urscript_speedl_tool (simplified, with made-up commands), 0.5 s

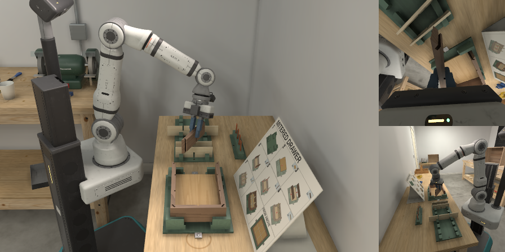R 26 712 1225, -17 93 -34, 88 -1 -47, 15. Camera 1717, 0 48 88, 100 -1 0

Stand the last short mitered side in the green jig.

speedl(in_tool([-0.041, 0.024, 0.016, 0.26, -0.02, 0.64]), a=5)
rq_move(254)
